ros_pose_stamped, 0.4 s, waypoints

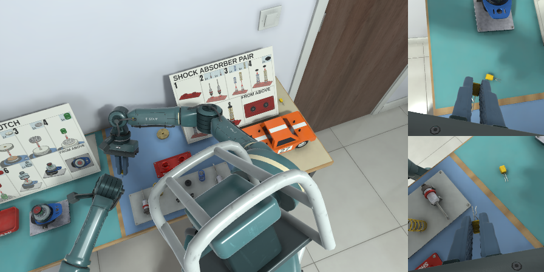R 532 -110 903, -20 54 -82, 94 35 1, 11. L 512 46 922, 42 26 -87, 51 -86 -1, 11. Base. Camera 17 101 1832, 30 -44 -85, -86 -50 -5
right_pose: {position: {x: 0.5317, y: -0.1100, z: 0.9033}, orientation: {x: -0.541, y: -0.785, z: -0.176, w: 0.247}}
right_gripper: {position: 0.0109}
left_pose: {position: {x: 0.5123, y: 0.0462, z: 0.9223}, orientation: {x: -0.932, y: -0.254, z: -0.247, w: 0.073}}
left_gripper: {position: 0.0109}
base: {forward: 0.0000, left: 0.0000, turn_left: 0.000}

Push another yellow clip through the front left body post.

right_pose: {position: {x: 0.5302, y: -0.1551, z: 0.9498}, orientation: {x: -0.605, y: -0.736, z: -0.193, w: 0.233}}
right_gripper: {position: 0.0000}
left_pose: {position: {x: 0.5094, y: 0.0429, z: 0.9598}, orientation: {x: -0.811, y: -0.524, z: -0.214, w: 0.145}}
left_gripper: {position: 0.0000}
